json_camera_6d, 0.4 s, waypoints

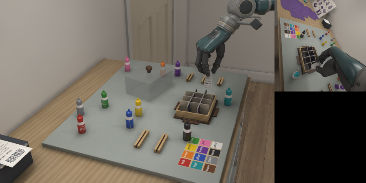R 237 -68 1049, 2 87 49, -93 20 -32, 11, tips 15 32 124, 24 57 125, 6 59 125, -11 42 58, -22 42 53. Base. Camera 596, -5 -87 -48
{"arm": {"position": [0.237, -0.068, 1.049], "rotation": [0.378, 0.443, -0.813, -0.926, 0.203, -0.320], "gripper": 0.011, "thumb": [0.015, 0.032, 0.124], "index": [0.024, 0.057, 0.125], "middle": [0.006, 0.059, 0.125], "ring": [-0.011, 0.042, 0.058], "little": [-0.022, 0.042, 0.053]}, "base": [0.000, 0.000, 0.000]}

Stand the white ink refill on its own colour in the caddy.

{"arm": {"position": [0.244, -0.057, 1.043], "rotation": [0.383, 0.435, -0.815, -0.924, 0.198, -0.328], "gripper": 0.000, "thumb": [0.016, 0.039, 0.122], "index": [0.023, 0.054, 0.124], "middle": [0.006, 0.056, 0.124], "ring": [-0.011, 0.042, 0.057], "little": [-0.022, 0.042, 0.052]}, "base": [0.000, 0.000, 0.000]}
